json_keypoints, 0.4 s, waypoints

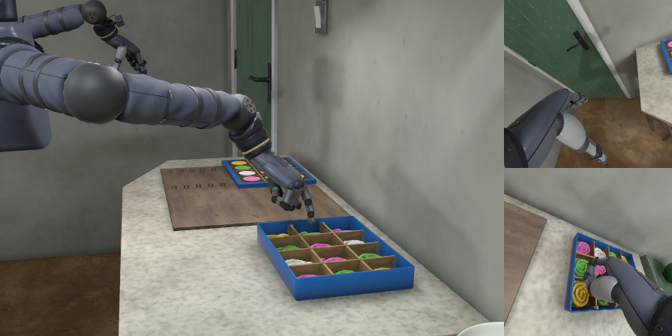R 553 -407 59, -10 6 -99, 86 -50 -12, 0, tips 33 78 94, 28 110 122, 5 40 64, -10 37 59, -22 37 55. L 380 480 265, 0 0 -100, -88 -48 0, 96, tips 15 12 123, 21 -106 124, 4 -106 125, -13 -107 122, -28 -104 102. Base. Camera 148 -1454 436, 31 92 -24, 95 -32 0
{"right": {"points": [564.9, -414.2, 177.9, 544.0, -402.1, 60.0, 561.2, -412.1, 57.6], "thumb": [32.5, 78.3, 94.2], "index": [28.4, 110.3, 121.8], "middle": [5.3, 40.3, 63.7], "ring": [-10.1, 37.4, 58.8], "little": [-22.1, 37.5, 54.6]}, "left": {"points": [380.4, 479.9, 385.3, 329.3, 451.7, 265.4, 431.1, 507.3, 265.1], "thumb": [15.1, 12.0, 123.1], "index": [21.1, -105.7, 124.2], "middle": [4.0, -106.2, 125.3], "ring": [-12.5, -106.9, 121.5], "little": [-28.1, -104.4, 102.2]}, "base": [0.0, 0.0, 0.000]}

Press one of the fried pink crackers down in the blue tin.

{"right": {"points": [558.5, -451.8, 187.1, 537.4, -440.5, 69.1, 554.9, -449.9, 66.7], "thumb": [32.4, 78.4, 94.1], "index": [28.2, 109.5, 121.9], "middle": [5.3, 40.5, 64.3], "ring": [-10.2, 37.5, 58.9], "little": [-21.6, 37.4, 55.3]}}
